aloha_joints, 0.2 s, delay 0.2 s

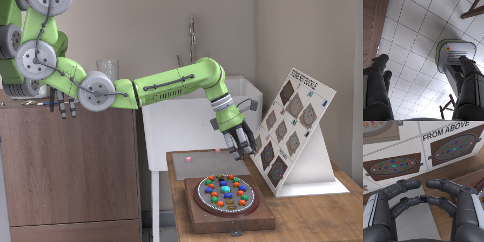R joints 16 -17 61 56 141 93 -90, 546 -377 62, 31 -29 -90, -69 -73 0, 7, tips 18 -12 130, 18 11 130, -18 13 132, -18 -13 132. L joints 49 -35 60 89 62 -150 102, 277 427 86, 0 0 -100, 0 -100 0, 126, tips 18 74 147, 18 -74 147, -18 -74 147, -18 74 147. Torso joints 779. Base. Camera -367 -1688 541, 46 86 -23, 87 -48 -4
[0.862, -0.612, 1.046, 1.545, 1.073, -2.612, 1.782, 1.00, 0.018, 0.074, 0.147, 0.018, -0.074, 0.147, -0.018, -0.074, 0.147, -0.018, 0.074, 0.147, 0.271, -0.294, 1.070, 0.981, 2.452, 1.630, -1.572, 0.05, 0.018, -0.012, 0.130, 0.018, 0.011, 0.130, -0.018, 0.013, 0.132, -0.018, -0.013, 0.132, 0.779, 0.000, 0.000, 0.000]

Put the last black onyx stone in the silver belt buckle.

[0.861, -0.611, 1.046, 1.545, 1.073, -2.612, 1.783, 1.00, 0.018, 0.074, 0.147, 0.018, -0.074, 0.147, -0.018, -0.074, 0.147, -0.018, 0.074, 0.147, 0.405, -0.348, 1.115, 1.025, 2.332, 1.746, -1.441, 0.06, 0.018, -0.012, 0.130, 0.018, 0.012, 0.130, -0.018, 0.010, 0.131, -0.018, -0.010, 0.131, 0.779, 0.000, 0.000, 0.000]
